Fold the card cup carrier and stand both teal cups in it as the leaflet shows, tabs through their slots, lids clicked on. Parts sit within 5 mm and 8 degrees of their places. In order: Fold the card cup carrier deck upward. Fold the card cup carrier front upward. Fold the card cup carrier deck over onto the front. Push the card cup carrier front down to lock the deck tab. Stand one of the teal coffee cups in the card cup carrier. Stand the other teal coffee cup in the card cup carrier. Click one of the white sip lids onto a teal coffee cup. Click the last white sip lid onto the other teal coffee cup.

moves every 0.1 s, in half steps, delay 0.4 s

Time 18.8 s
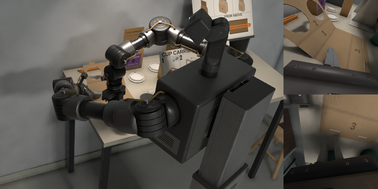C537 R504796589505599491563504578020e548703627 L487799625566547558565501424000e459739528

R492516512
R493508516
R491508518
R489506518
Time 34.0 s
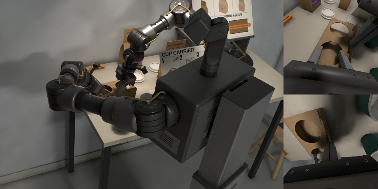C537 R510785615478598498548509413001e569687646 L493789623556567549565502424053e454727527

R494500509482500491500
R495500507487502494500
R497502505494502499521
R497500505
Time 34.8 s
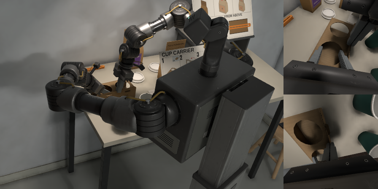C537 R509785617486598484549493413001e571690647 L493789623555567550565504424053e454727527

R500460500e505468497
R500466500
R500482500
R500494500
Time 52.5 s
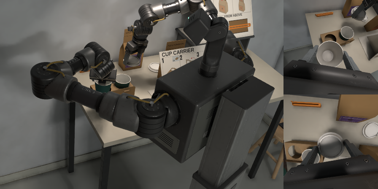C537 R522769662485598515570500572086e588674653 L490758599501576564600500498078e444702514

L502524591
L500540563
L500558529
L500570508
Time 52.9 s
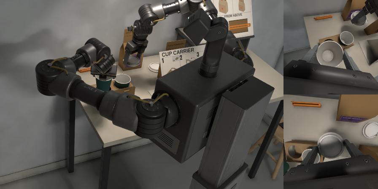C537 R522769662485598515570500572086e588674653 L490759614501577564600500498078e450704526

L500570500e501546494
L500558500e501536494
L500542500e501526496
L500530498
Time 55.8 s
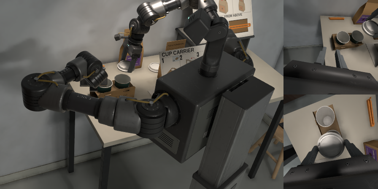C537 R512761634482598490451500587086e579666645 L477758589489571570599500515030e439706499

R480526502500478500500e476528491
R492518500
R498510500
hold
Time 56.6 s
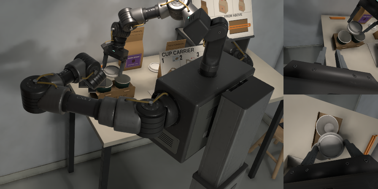C537 R499771635489598482416501555086e565677640 L477759589489571570599500515030e439706498

R502498500
hold
R500498500
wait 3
R487504478500502502500
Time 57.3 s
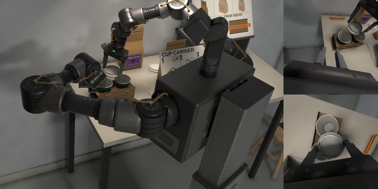C537 R499770635489598482416501555086e566677640 L477759589489571570599500515030e439706498

R475512454
R466518440
R464522444
R473522458
R487518478500500500500
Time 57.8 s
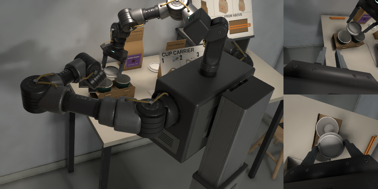C537 R496771631488598482417500556086e564678639 L477759590489571570599500515030e439706498

R497514495
R500512500
R500512500
R500512498
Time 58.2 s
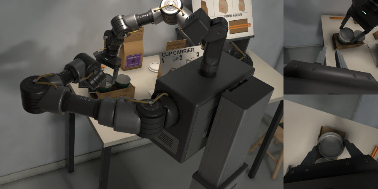C537 R491776622489598483417500556086e558681635 L476759589489571570599500515030e439706498

R500518498
R500522500
R502530500
R500536500 L498502502
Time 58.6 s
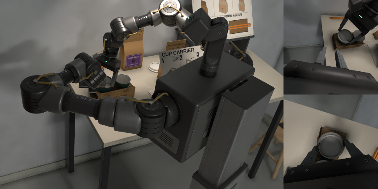C537 R490778622488598483417500556086e557683634 L477759589489571570599500515030e439706498

hold
R500530500
R502512500
R502494502
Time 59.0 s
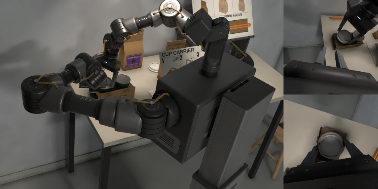C537 R490779622487598483417499556087e557684635 L477759589489571570599500515030e439706498

R502482502
R500474500
hold
R502492498
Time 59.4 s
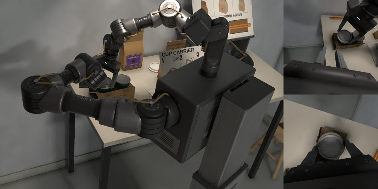C537 R490779622488598483417500556086e557684635 L477760589489571570599500515030e439706499

hold
hold
hold
hold
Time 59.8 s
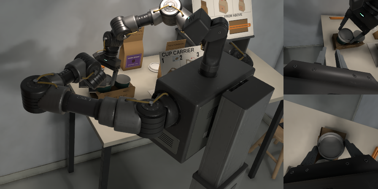C537 R491776622488598483417500556086e557682634 L477759589489571570599500515030e439706499

R497508496
R495518495
R497520496
R500512500500500500516
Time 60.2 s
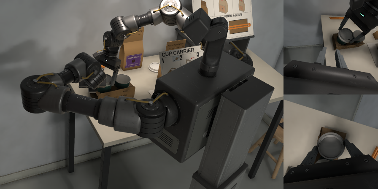C537 R491776622488598483417500556086e557682634 L477759589489571570599500515030e439706499

hold
hold
hold
hold
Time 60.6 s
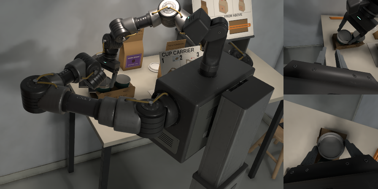C537 R490779622489598483417500556086e556684634 L477759590489571570599500515030e439706499

hold
R500490500
R502476500
R502452502
R505434505500500500503
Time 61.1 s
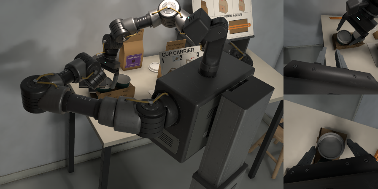C537 R490779622488598483417500556102e556684634 L477759589489571570599500515030e439706499

R511422516
R524420528
R542422549498504500500
R561422569498508502500
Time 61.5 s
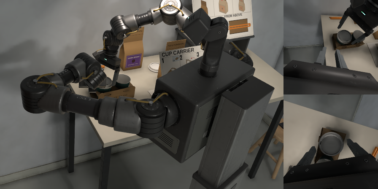C537 R490771622488598483417500556102e558678634 L477759590489571570599500515030e439706499

R576436583496512503500
R581448590496512503500
R586464595496512501500
R586474593498510500500
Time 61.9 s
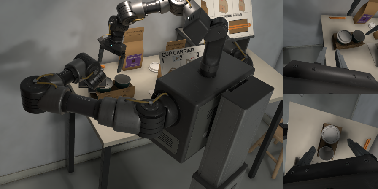C537 R500753633486598483419499559105e569667639 L477759589489571570599500515030e439706499

R586486595498510500500
R587494599498512500500e579512537
R587506599496512503500e578532542
R587518599496512503500e569536537
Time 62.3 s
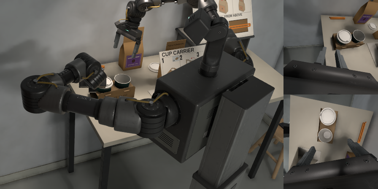C537 R516746650484597482424499564105e588663648 L477759590489571570599500515030e439706499

R585528597498512500500e559542531
R582536596498512500500e548540525
R577546591498512502500e539542523
R575554589498512502500
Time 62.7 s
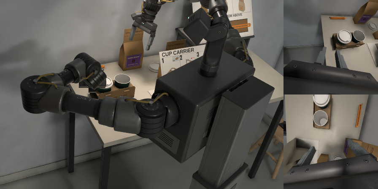C537 R533747670480596481429499571105e604667655 L477759590489571570599500515030e439706498

R572568586498512502500
R563580579498510502500
R554596569500508500500
R543602555500504500500
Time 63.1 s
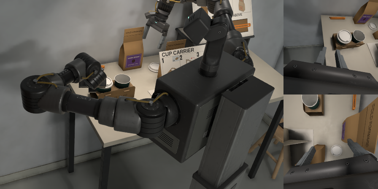C537 R550756689477596481435500576105e613676660 L477759589489571570599500515030e439706499

R527596531
R511578512
R500550500
R497526496
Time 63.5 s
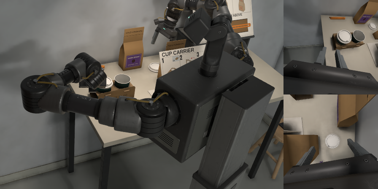C537 R562774703476595481440501580105e613689663 L477759590489571570599500515030e439706499

hold
hold
hold
R495516493
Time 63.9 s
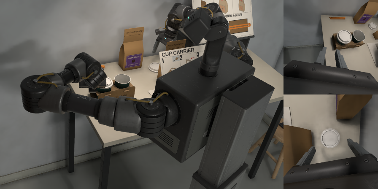C537 R563786704475595481440500580105e612696664 L477759590489571570599500515030e439706499

R487534486
R484552483
R483556485
R487550488
R493534493
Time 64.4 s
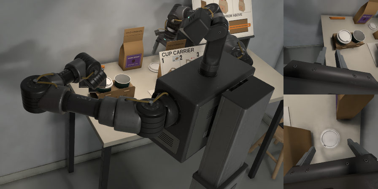C537 R563788703475595481440500580105e611698664 L477759589489571570599500515030e439706499

R497516496
R500508498
R500502500
hold
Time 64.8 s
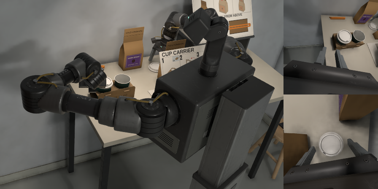C537 R560799701476595481440500580105e609705664 L477759590489571570599500515030e439706499

hold
R500500500500500500467
hold
hold
